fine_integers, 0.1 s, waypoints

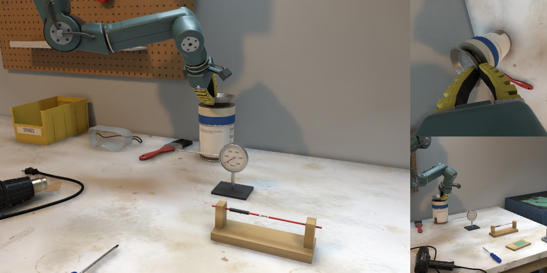R 198 -206 193, 63 0 -78, -78 0 -63, 0. Base. Camera -759 -608 398, 88 38 -29, 40 -92 0
19805,-20643,19303,-18356,18247,-6410,0,0,0,0

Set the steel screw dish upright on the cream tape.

19626,-20669,18217,-19520,19447,-4833,0,2,13,0
